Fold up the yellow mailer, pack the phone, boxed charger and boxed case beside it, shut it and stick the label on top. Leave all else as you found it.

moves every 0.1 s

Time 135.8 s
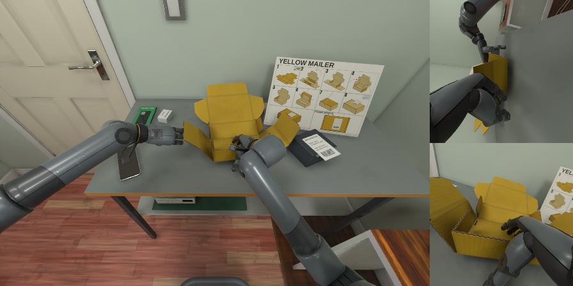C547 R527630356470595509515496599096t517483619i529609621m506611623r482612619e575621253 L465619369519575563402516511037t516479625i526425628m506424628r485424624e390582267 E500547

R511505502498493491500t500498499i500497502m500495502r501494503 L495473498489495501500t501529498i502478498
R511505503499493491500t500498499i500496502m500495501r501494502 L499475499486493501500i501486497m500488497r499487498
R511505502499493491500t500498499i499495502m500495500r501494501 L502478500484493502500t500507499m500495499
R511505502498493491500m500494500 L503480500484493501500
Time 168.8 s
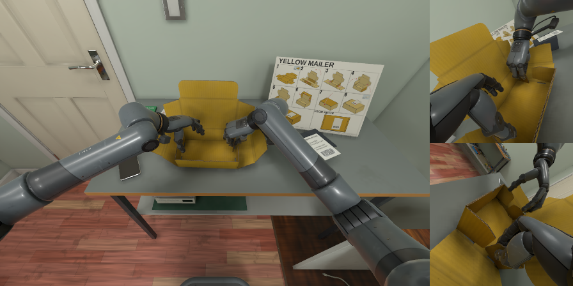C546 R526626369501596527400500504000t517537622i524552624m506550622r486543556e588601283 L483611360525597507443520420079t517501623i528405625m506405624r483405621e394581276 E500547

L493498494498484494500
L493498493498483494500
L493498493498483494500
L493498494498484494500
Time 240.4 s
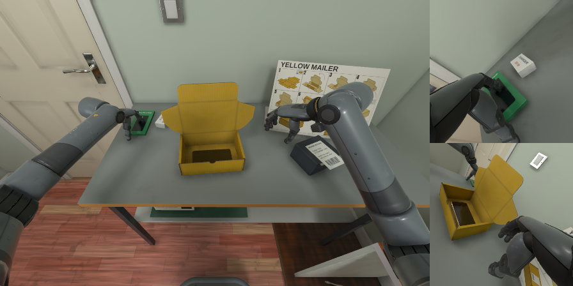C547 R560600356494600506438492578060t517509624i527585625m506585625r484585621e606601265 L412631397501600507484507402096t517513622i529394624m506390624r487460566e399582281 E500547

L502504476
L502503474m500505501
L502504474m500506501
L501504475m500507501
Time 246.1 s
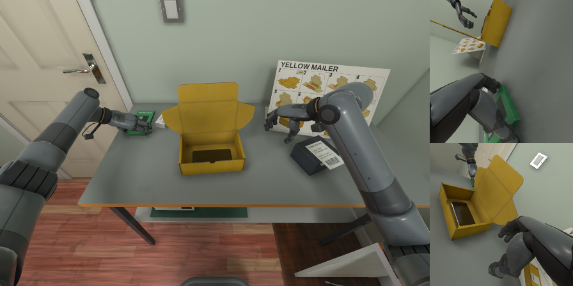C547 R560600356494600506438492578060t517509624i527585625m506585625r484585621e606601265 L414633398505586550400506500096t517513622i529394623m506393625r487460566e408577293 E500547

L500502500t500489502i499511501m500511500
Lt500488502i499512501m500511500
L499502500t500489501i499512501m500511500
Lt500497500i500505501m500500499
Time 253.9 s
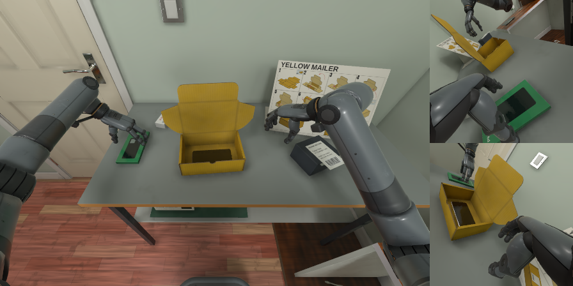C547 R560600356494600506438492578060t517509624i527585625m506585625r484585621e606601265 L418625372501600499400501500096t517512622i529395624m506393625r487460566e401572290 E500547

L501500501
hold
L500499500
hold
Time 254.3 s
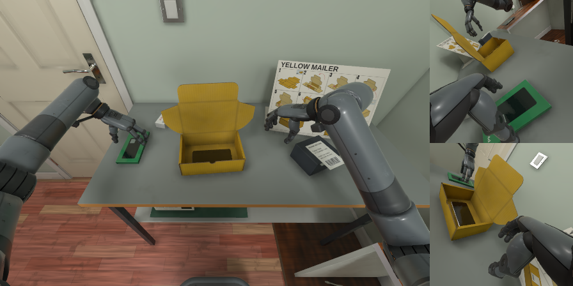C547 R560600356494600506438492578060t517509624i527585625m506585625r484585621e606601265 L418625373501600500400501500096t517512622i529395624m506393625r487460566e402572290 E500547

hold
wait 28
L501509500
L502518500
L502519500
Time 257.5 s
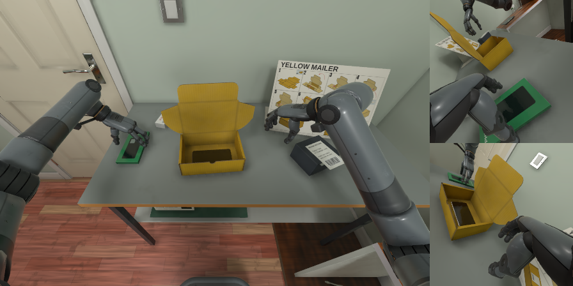C547 R560600356494600506438492578060t517509624i527585625m506585625r484585621e606601265 L418629373501600499400501500096t517512622i529395624m506393625r487460566e403573290 E500547

L501515500
L500511500
L500508500
L500506500
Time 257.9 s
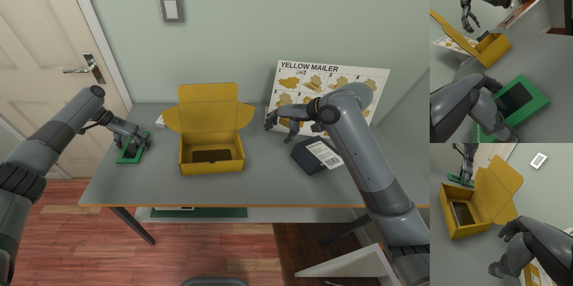C546 R560600356494600506438492578060t517509624i527585625m506585625r484585621e606601265 L418633373502600500400502500096t517512622i529395624m506393624r487460566e404575291 E500547

hold
hold
hold
Lt500490502i500504501m500505501
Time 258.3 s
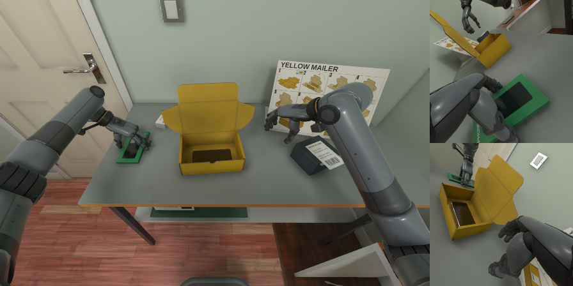C546 R560600356494600506438492578060t517509624i527585625m506585625r484585621e606601265 L418633373503600500400503500096t517512622i529395624m506393624r487460566e404575291 E500547

L500504500t500485502i499509501m500510501
L500503500t500484501i499511500m500514500
Lt500493500i499509499
L499503500t500500501i500496500m500513501
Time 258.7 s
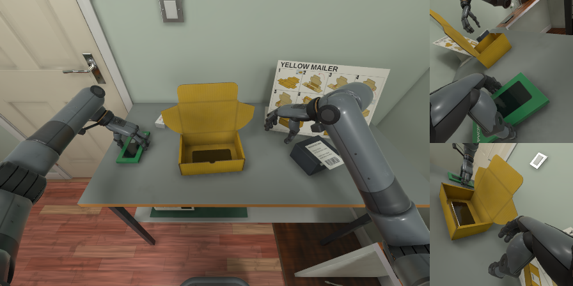C547 R560600356494600506438492578060t517509624i527585625m506585625r484585621e606601265 L418633373502600500400502500084t517503623i528402624m506402624r487460566e404575291 E500547

Lt500495501i500503501m500500501
L499502500t500488501i500506501m500501501r500499498
Lt500482501m500503501r500500497
Lt501484501
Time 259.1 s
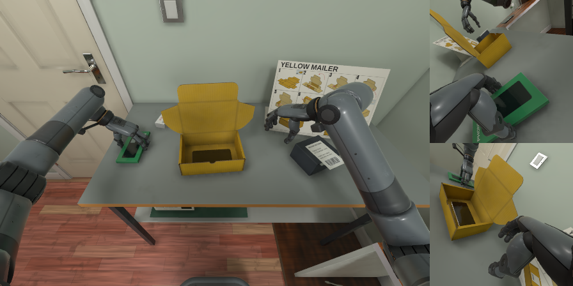C547 R560600356494600506438492578060t517509624i527585625m506585625r484585621e606601265 L418633373502600500400502500083t516501623i528402624m506401624r487460564e404575291 E500547

Li500507501m500506501r500500497
L500502500r500500497
hold
Lr500500497
hold
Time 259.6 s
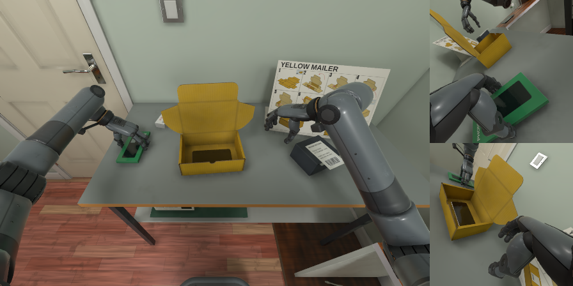C547 R560600356494600506438492578060t517509624i527585625m506585625r484585621e606601265 L418633373502600500400502500083t516501624i528402624m506401624r487460561e404575291 E500547

hold
Li499508502r500499498
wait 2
Lt502487501r500499498
L500500500500500500500
L500497500
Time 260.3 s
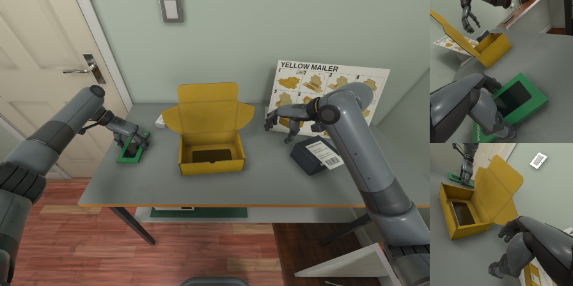C547 R560600356494600506438492578060t517509624i527585625m506585625r484585621e606601265 L418633373502600500400502500083t517501624i528402625m506401625r487458557e404575291 E500547

L500493500
L500485499
L500478499
L500470500
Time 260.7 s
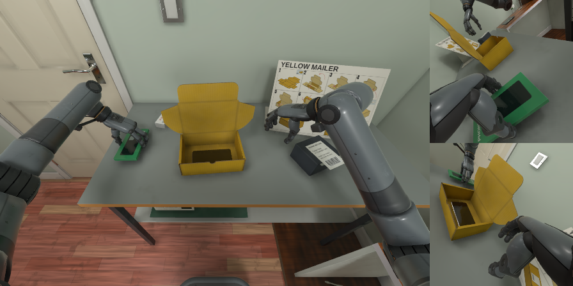C547 R560600356494600506438492578060t517509624i527585625m506585625r484585621e606601265 L418627373502600500400502500083t517501624i528402625m506402625r487458556e402573290 E500547

L500464500500499500500
L501461498500498500500
L503463495500496500500
L507472486500490500500
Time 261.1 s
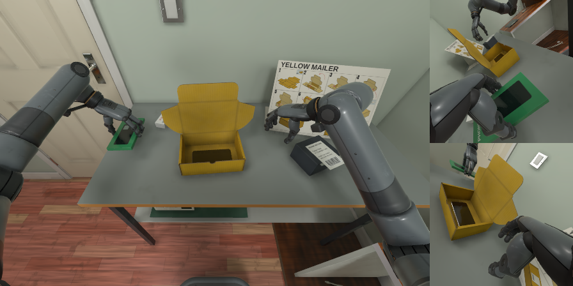C547 R560600356494600506438492578060t517509624i527585625m506585625r484585621e606601265 L419611372501600500400501497083t517501624i528402625m506402625r487458556e398569287 E500547

L512483478500484499500e472498465
L514492474500482499500e472496460
L515497473500481499500
L515500474500482499500
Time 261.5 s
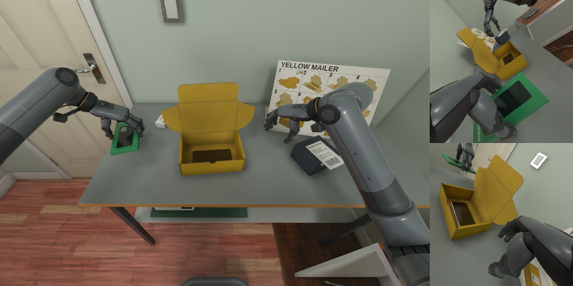C547 R560600356494600506438492578060t517509624i527585625m506585625r484585621e606601265 L425606361501600501404501471083t517501624i528402625m506402625r487458556e386567271 E500547

L516500474500482499500
L516499475500481499500
L516499476500481500500
L518499480500482500500
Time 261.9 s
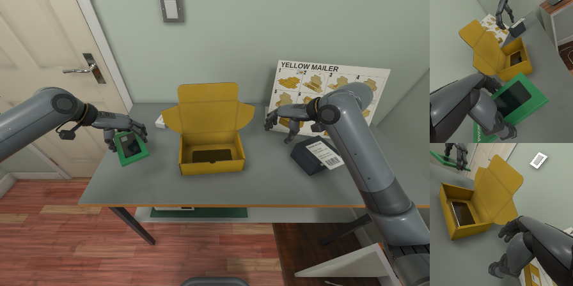C547 R560600356494600506438492578060t517509624i527585625m506585625r484585621e606601265 L432606350501600501416501445083t517501624i528402625m506402625r487458556e379561256 E500547

L521499485500482499500
L524499492499482499500
L527500498499482500500
L529499503500481500500
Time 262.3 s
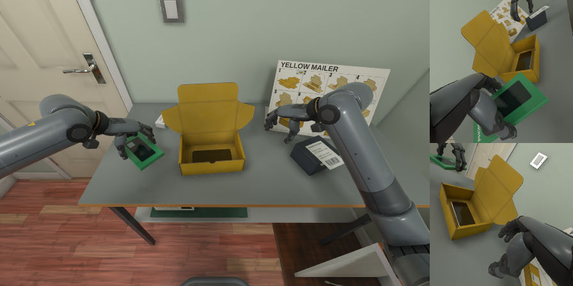C547 R560600356494600506438492578060t517509624i527585625m506585625r484585621e606601265 L442606346501600501434501424083t517501624i528402625m506402625r487458556e378557253 E500547

L530499504500481500500
L531499504500482500500
L531499504501481500500
L530499505501481500500
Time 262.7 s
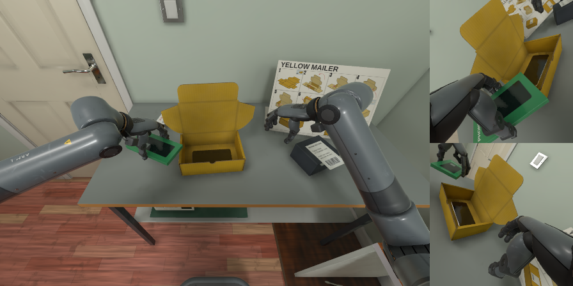C547 R560600356494600506438492578060t517509624i527585625m506585625r484585621e606601265 L455606348500600501459501409083t517501624i528402625m506402625r487458556e382566261 E500547

L530499505501482500500
L530499504501482500500
L530499504500482500500
L531499505500482500500
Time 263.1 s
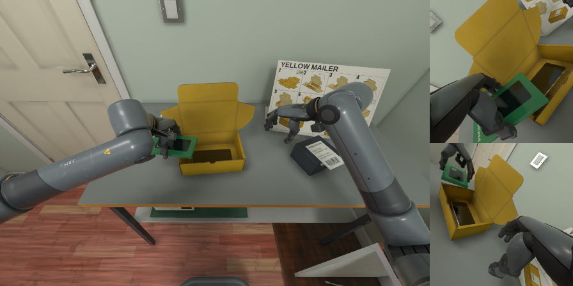C547 R560600356494600506438492578060t517509624i527585625m506585625r484585621e606601265 L468605350500600501486501401083t517501624i528402625m506402625r487458556e392577275 E500547

L535500506500482500500
L542501508501485500500
L548503511501490500500e544508537
L550504512500495500500e544503533
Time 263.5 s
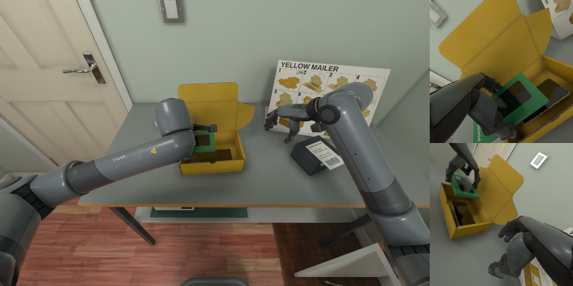C547 R560600356494600506438492578060t517509624i527585625m506585625r484585621e606601265 L486606354500600502509502400083t517501624i528402625m506402625r487458556e409583291 E500547

L546508513t500487501i500509501m500505500r500499500e540502525
L531521510
L517533506
L505538503
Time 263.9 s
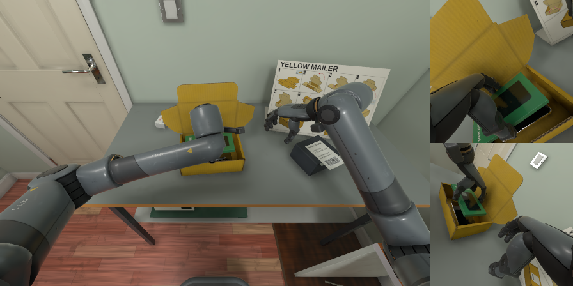C547 R560600356494600506438492578060t517509624i527585625m506585625r484585621e606601265 L501615358499600501510501401082t516501623i528402625m506402625r486457556e422586297 E500547

L500536501
L499528500
L500521500
L500516500
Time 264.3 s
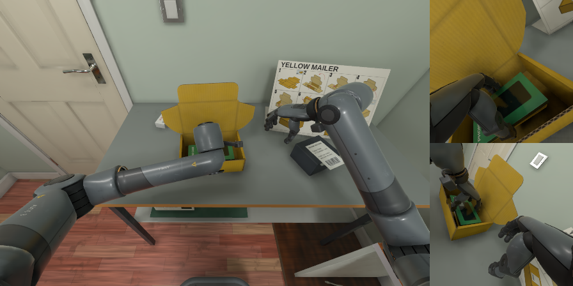C547 R560600356494600506438492578060t517509624i527585625m506585625r484585621e606601265 L501628359500600501510501401082t516501623i528402625m506402625r486457556e422590294 E500547

L499511499e498501499
L499505499
hold
hold
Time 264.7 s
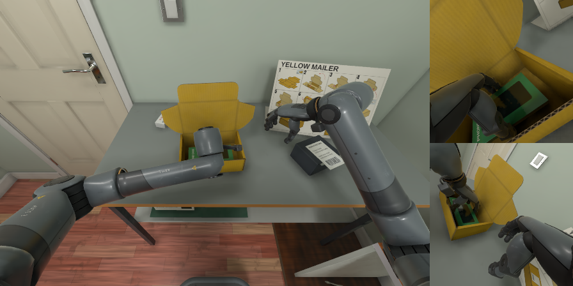C547 R560600356494600506438492578060t517509624i527585625m506585625r484585621e606600265 L501631359500600501510501401082t516501623i528402625m506402625r486457556e422590294 E500547

hold
L500500500
hold
L500502500
L500503500
L500504500
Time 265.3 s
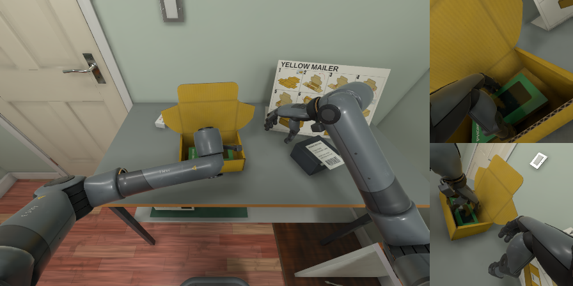C547 R560600356494600506438492578060t517509624i527585625m506585625r484585621e606601265 L501631359500600501510501401082t516501623i528402625m506402625r486457556e422590294 E500547

L500500500t502486501
hold
hold
hold
hold
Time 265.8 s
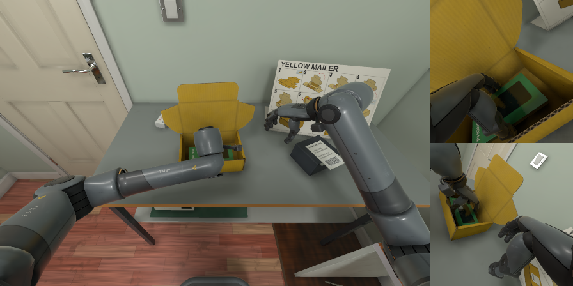C547 R560600356494600506438492578060t517509624i527585625m506585625r484585621e606600265 L501631359500600501510501400082t517501623i528402625m506402625r486457556e422590294 E500547

hold
Lt501493501i500504501m500502500
Lt499500500i500500501m500500501
Lt500501500i500499500m500499500
Lt500501500i500499500m500498500
Lt500502500i500499500m500498500
Lt500502500i500498500m500497500
Lt500506500i500496500m500496500r500501504
